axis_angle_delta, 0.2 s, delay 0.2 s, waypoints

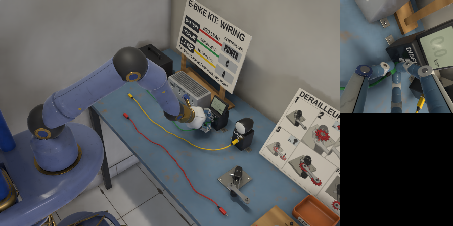R 643 -133 892, 74 2 -67, 37 -85 38, 7, tips 0 -13 146, 7 3 143, -12 7 146. Base. Camera -111 -826 1882, 46 57 -68, 79 -62 1

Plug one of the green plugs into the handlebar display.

position: 0.3 0.0 0.0; rotation: -0.20 -0.04 -0.98 0.8; gripper: 0.0; thumb: 0.0 0.8 -0.3; index: -0.3 -0.1 -0.1; middle: 0.8 -0.8 -0.5
base: 0.0 0.0 0.0
